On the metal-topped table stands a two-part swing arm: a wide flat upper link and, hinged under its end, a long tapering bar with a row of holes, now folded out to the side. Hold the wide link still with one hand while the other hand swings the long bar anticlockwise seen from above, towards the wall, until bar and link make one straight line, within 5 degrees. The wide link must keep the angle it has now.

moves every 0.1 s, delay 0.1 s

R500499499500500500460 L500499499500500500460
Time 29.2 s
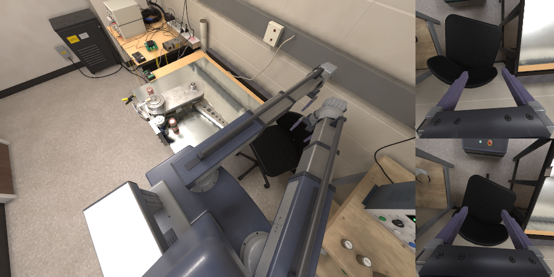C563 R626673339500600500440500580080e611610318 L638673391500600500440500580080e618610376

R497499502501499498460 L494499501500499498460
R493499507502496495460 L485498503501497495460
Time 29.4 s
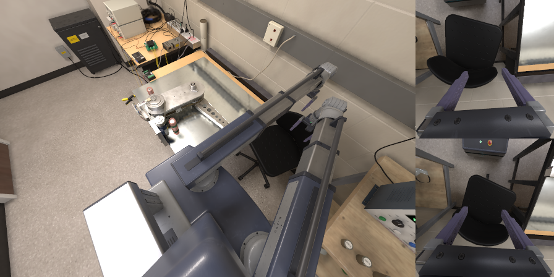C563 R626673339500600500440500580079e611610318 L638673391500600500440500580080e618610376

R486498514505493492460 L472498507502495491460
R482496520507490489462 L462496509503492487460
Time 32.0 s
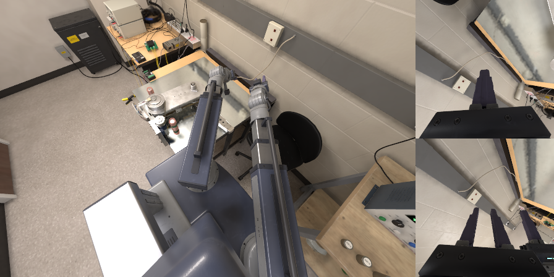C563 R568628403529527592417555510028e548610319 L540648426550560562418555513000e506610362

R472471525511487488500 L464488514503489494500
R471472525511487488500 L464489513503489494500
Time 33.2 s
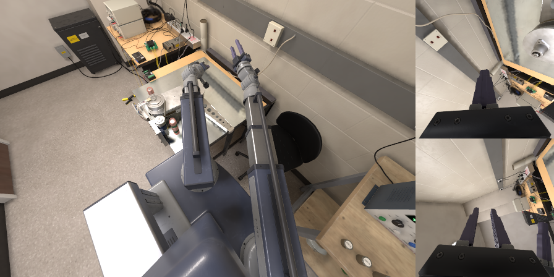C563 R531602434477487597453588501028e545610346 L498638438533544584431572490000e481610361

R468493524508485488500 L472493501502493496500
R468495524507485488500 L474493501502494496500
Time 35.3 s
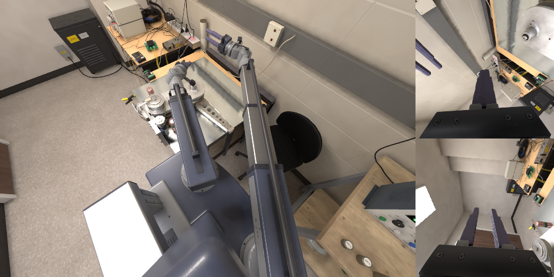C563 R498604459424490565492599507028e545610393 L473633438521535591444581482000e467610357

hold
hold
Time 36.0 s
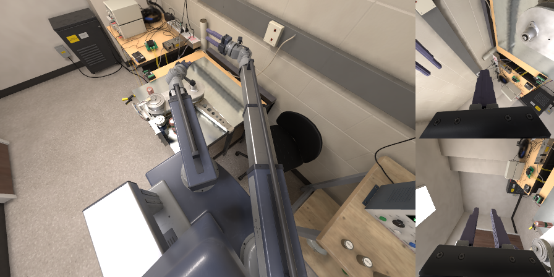C563 R498604459424490565492599507028e545610393 L473633438521536591444581482000e467610357

R501517499e499519500 L501517499e500519500
R501521499e499522500 L501521499e500522501
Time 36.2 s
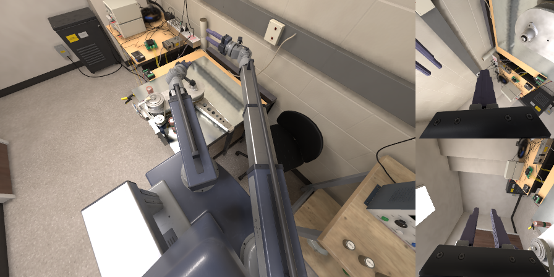C563 R498604459424490565492599506028e545610393 L473633438521535591444581482000e467610357

R501524499e500523500 L501524499e500523501
R501527499e500524500 L500528499e500524502
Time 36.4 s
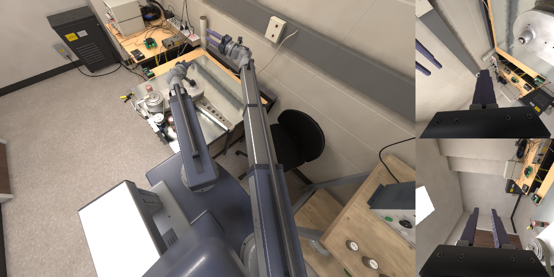C563 R499604459424490565492599506028e545610393 L473633438521535591444581482000e467610357

R501528499e500524500 L500529499e500524502
R500527499e499524500 L501527500e500524502
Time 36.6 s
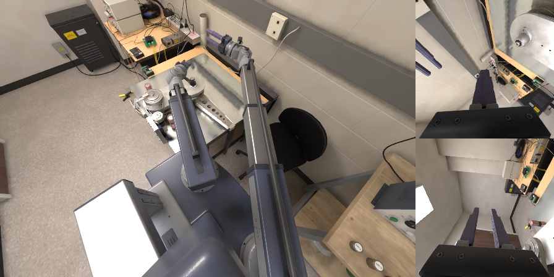C563 R499605459424491565493600506028e545611393 L473633438521536591444581481000e467611357

R500526499e499524500 L501526499e500524501
R500525499e499524500 L501525499e500524501
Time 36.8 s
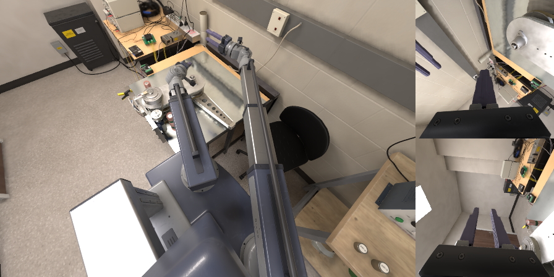C563 R499605459424491565493600506028e545610393 L473634438521537590444581480000e467610357

R501524499e500524500 L500524499e500524500
R501526499e500524500 L500526499e500524501
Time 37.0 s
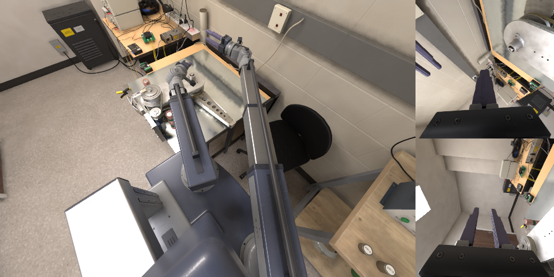C563 R498605459424491565493600506028e545610393 L473634438521537590444580480000e467610357

R501526499e500524500 L501527499e500524501
R501526499e500524500 L501526499e500524501
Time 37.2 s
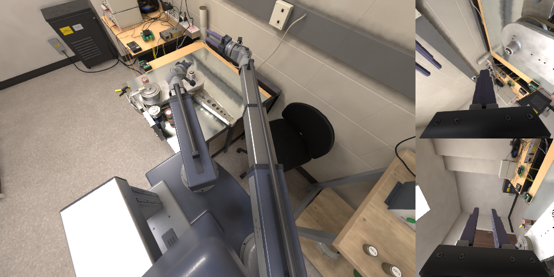C563 R498605459424491565493600506028e545610393 L473634438521537591444581480000e467610357

R501525499e500524501 L501525500e500524501
R501524499e500524501 L500524500e500524501
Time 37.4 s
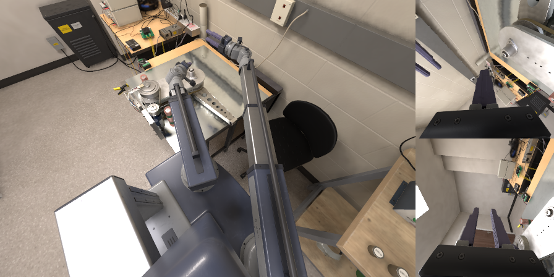C563 R498605459424492565493600505028e545611393 L473634438521537590444580480000e467611358

R501523499e500524501 L501524499e500524500
R501524499e500524501 L501525499e500524500
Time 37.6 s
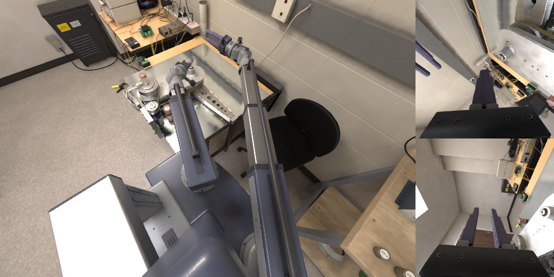C563 R498605459424491565493600505028e545610393 L473634438521537590444580480000e467610358

R501525499e500524501 L501525499e500524500
R501525500e500524501 L500525499e500524501
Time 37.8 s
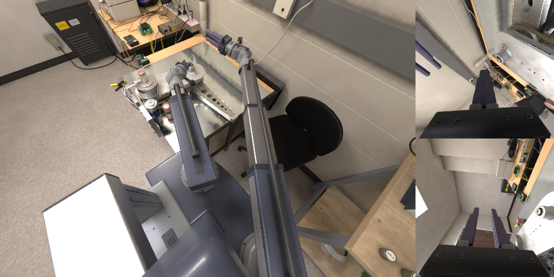C563 R498605459424491565493600506028e545610393 L473634438521537591444581480000e467610357

R500526500e500524501 L500526499e500524501
R500525499e499524501 L501526499e500524501
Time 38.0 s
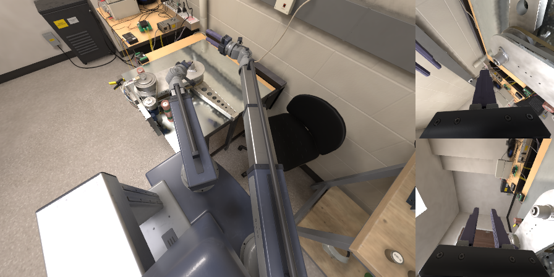C563 R499605459424491565493600506028e545610393 L473634438521537591444581480000e467610357

R500524499e499524500 L501525500e500524501
R501524499e500524500 L501524499e500524501
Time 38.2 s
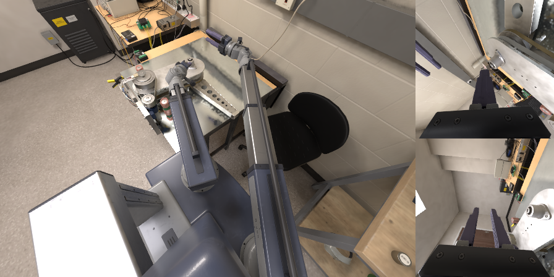C563 R498605459424491565493600505028e545610393 L473634438521537590444580480000e467610358

R501524499e500524501 L500524499e500524500
R501526499e500524500 L500526499e500524501
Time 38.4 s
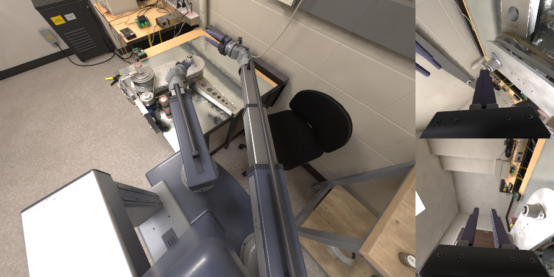C563 R498605459424491565493600506028e545610393 L473634438521537590444581480000e467610358

R501526499e500524500 L500526500e500524501
R501525500e500524501 L501525500e500524501
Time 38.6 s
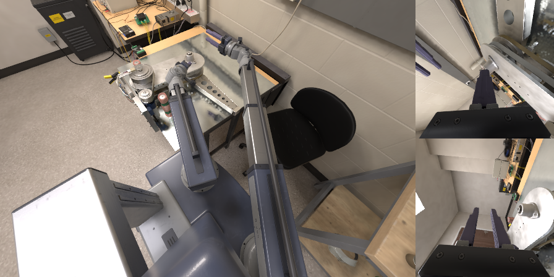C563 R498605459424491565493600506028e545610393 L473634438521537591444581480000e467610357

R501524499e500524501 L501525499e500524500
R500523499e500524501 L501524499e500524500
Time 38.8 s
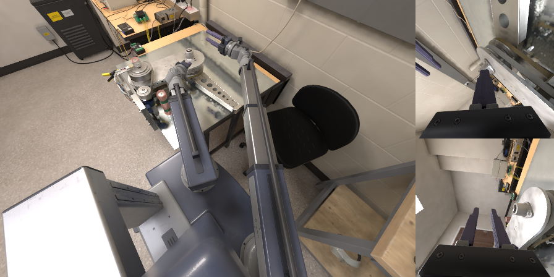C563 R498605459424491565493600505028e545610393 L473634438521537590444581480000e467610358

R500520499e499524500 L501521499e500524499
R500516500e499522501 L500517499e500522499
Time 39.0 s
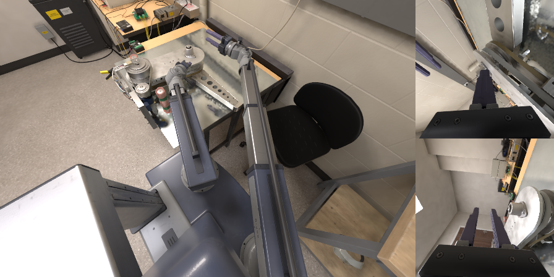C563 R498605459424491565493600506028e545610393 L473634438521537591444581481000e467610358

R501512499e500515501 L500512499e500515500
R501507499e500509500 L500506499e500509500
